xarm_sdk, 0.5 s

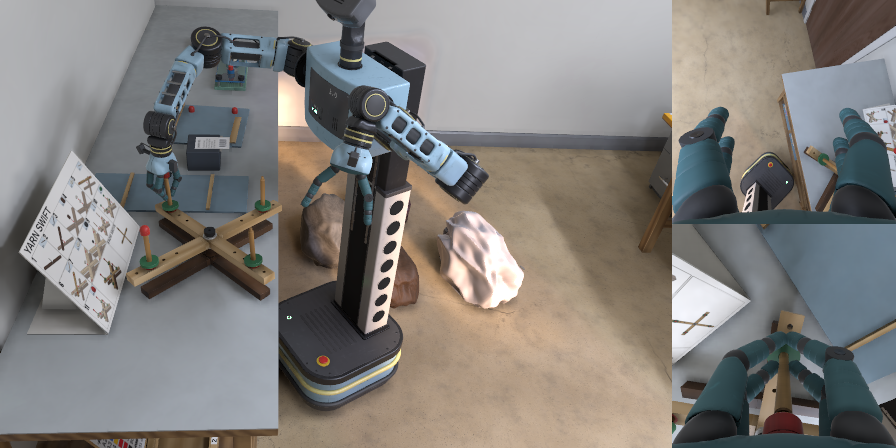R 549 -177 119, 4 -2 -100, -91 -42 -3, 0, tips 19 -4 131, 19 9 131, -19 12 131, -19 -13 132. L 401 472 435, 42 24 -88, 73 -67 16, 112, tips 19 66 131, 19 -66 131, -19 -66 131, -19 66 131. Base. Camera 1020 1296 1196, -47 -63 -61, -83 55 7
right.set_servo_cartesian([548.7, -177.3, 118.7, -178.4, -1.8, -65.1])
right.set_gripper_position(0)
right.move_thumb(18.8, -4.1, 130.9)
right.move_index(18.6, 8.8, 130.8)
right.move_middle(-18.6, 12.0, 131.4)
right.move_ring(-18.6, -12.8, 131.5)
left.set_servo_cartesian([401.0, 471.5, 435.3, 169.4, -26.9, 52.4])
left.set_gripper_position(850)
left.move_thumb(18.6, 66.1, 131.0)
left.move_index(18.6, -66.1, 131.1)
left.move_middle(-18.6, -66.1, 131.1)
left.move_ring(-18.6, 66.1, 131.0)
base.move(0.0, 0.0, 0.0)

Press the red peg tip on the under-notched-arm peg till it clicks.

right.set_servo_cartesian([548.2, -177.0, 100.4, -178.8, -0.8, -65.1])
right.move_thumb(18.8, -1.0, 129.8)
right.move_index(18.6, 4.8, 129.1)
right.move_middle(-18.6, 5.3, 129.1)
right.move_ring(-18.6, -6.0, 128.8)
left.set_servo_cartesian([401.5, 471.6, 435.3, 169.5, -26.8, 52.4])
base.move(0.1, 0.0, 0.0)
